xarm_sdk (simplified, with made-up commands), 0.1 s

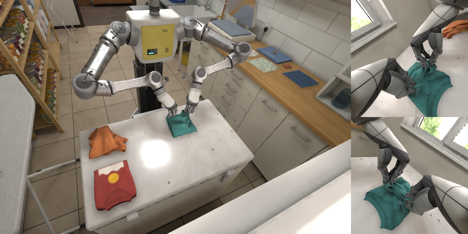R 521 -63 93, 4 12 -99, 95 30 8, 0, tips 19 51 132, 27 62 137, 7 60 137, -11 52 131. L 535 37 94, 2 -14 -99, -85 52 -9, 0, tips 17 -43 135, 26 -56 136, 6 -52 136, -11 -51 131. Base. Camera 1129 -381 829, -58 33 -74, 41 91 9
right.set_servo_cartesian([521.4, -63.2, 92.9, 175.5, -5.7, 108.1])
right.set_gripper_position(0)
right.move_thumb(18.8, 51.1, 131.8)
right.move_index(26.7, 61.6, 136.7)
right.move_middle(6.8, 60.0, 136.7)
right.move_ring(-11.0, 52.0, 131.1)
left.set_servo_cartesian([534.8, 36.8, 93.9, -175.0, -6.4, -121.7])
left.set_gripper_position(0)
left.move_thumb(17.2, -43.1, 134.9)
left.move_index(25.9, -55.9, 136.3)
left.move_middle(5.5, -51.9, 135.5)
left.move_ring(-11.2, -51.2, 131.3)
base.move(0.0, 0.0, 0.0)

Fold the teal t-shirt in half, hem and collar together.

right.set_servo_cartesian([521.4, -63.1, 92.6, 175.1, -5.9, 108.1])
right.set_gripper_position(4)
right.move_thumb(19.9, 64.3, 126.4)
right.move_index(22.6, 45.8, 130.5)
right.move_middle(6.1, 51.0, 132.1)
right.move_ring(-11.0, 51.9, 131.1)
left.set_servo_cartesian([534.7, 36.7, 93.9, -174.9, -6.4, -121.7])
left.move_thumb(23.9, -89.6, 107.4)
left.move_index(18.1, -27.9, 122.0)
left.move_middle(4.9, -37.3, 126.7)
left.move_ring(-11.1, -51.7, 131.7)
base.move(-0.1, 0.0, 0.0)
